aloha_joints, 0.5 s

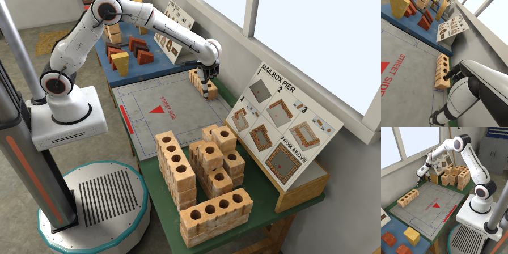R joints 15 37 88 28 65 -130, 695 -27 163, 8 -2 -100, 36 93 1, 87, tips 21 -7 176, 21 140 178, 9 62 105, -14 57 94, -30 55 84. Torso joints 498. Base. Camera 167 -1084 961, 29 68 -67, 92 -40 -1
[0.256, 0.648, 1.529, 0.494, 1.141, -2.267, 0.64, 0.021, -0.007, 0.176, 0.021, 0.140, 0.178, 0.009, 0.062, 0.105, -0.014, 0.057, 0.094, -0.030, 0.055, 0.084, 0.498, 0.000, 0.000, 0.000]

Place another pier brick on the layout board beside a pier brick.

[0.465, 0.538, 1.632, 0.474, 1.146, -2.222, 0.64, 0.021, -0.007, 0.176, 0.021, 0.140, 0.178, 0.009, 0.062, 0.105, -0.014, 0.057, 0.094, -0.030, 0.056, 0.084, 0.498, 0.000, 0.000, 0.000]
